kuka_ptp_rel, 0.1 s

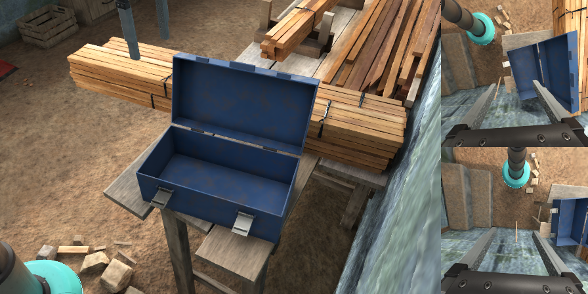R joints 126 11 -100 75 -55 97 -117, 400 18 545, 0 0 -100, 0 100 0, 80. L joints 143 65 -130 83 109 -102 13, 382 403 498, 0 0 -100, 0 100 0, 80. Torso joints 366. Camera 817 -65 831, -37 61 -70, 86 51 -1

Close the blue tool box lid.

; hold
